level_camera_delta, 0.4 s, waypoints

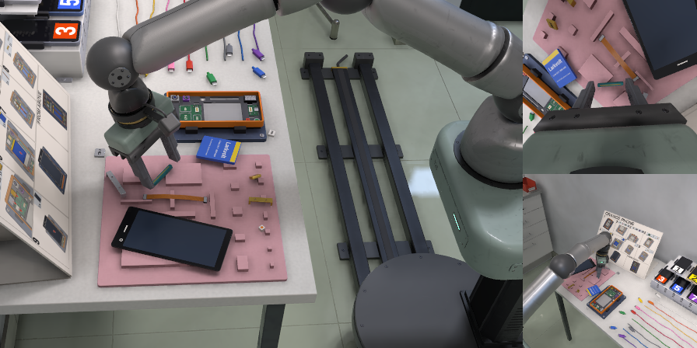R -96 884 845, 27 96 2, -57 18 -80, 56. Camera 918, 6 72 69, 100 -8 0

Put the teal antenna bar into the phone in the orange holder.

R501510502500500501500
